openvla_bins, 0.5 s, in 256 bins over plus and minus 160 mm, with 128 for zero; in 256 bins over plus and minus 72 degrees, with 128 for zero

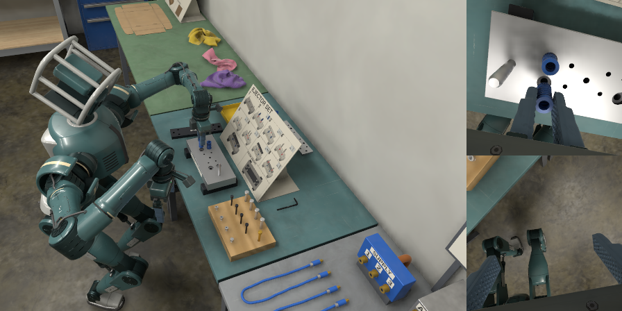R -205 145 1139, -5 73 68, -13 68 -73, 110. L -132 -63 1549, -5 73 68, 38 64 -66, 18. Base. Camera 1140, 5 -73 -68

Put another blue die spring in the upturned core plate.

128 128 128 128 128 128 255 128 134 133 128 128 128 0 128 128 128
